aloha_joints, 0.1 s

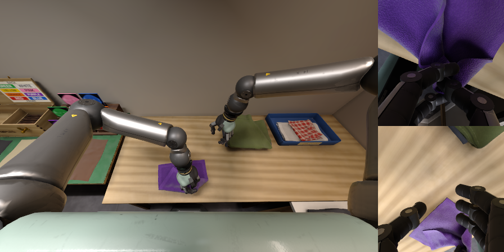R joints 108 35 -125 109 -55 9 -67, 500 -155 929, 0 14 -99, -66 -75 -11, 40, tips 0 -29 145, 23 28 147, 0 28 147, -23 28 147. L joints 76 18 -106 120 -65 -10 -54, 269 -14 841, -24 -19 -95, 48 -88 6, 0, tips 0 3 144, 23 13 140, 0 -15 149, -23 7 141. Torso joints 771. Base. Head 0 52. Camera 131 -1 1490, 61 0 -79, 0 -100 0
[1.330, 0.319, -1.849, 2.096, -1.136, -0.170, -0.947, 0.00, 0.000, 0.003, 0.144, 0.023, 0.013, 0.140, 0.000, -0.015, 0.149, -0.023, 0.007, 0.141, 1.888, 0.613, -2.173, 1.905, -0.964, 0.151, -1.169, 0.32, 0.000, -0.029, 0.145, 0.023, 0.028, 0.147, 0.000, 0.028, 0.147, -0.023, 0.028, 0.147, 0.771, 0.000, 0.000, 0.000, 0.001, 0.908]

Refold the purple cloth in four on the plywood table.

[1.309, 0.280, -1.850, 2.065, -1.134, -0.193, -0.897, 0.00, 0.000, -0.020, 0.129, 0.023, 0.014, 0.140, 0.000, 0.008, 0.140, -0.023, 0.008, 0.140, 1.882, 0.632, -2.160, 1.887, -0.982, 0.160, -1.076, 0.31, 0.000, -0.029, 0.145, 0.023, 0.028, 0.147, 0.000, 0.029, 0.147, -0.023, 0.028, 0.147, 0.771, 0.000, 0.000, 0.000, 0.001, 0.908]
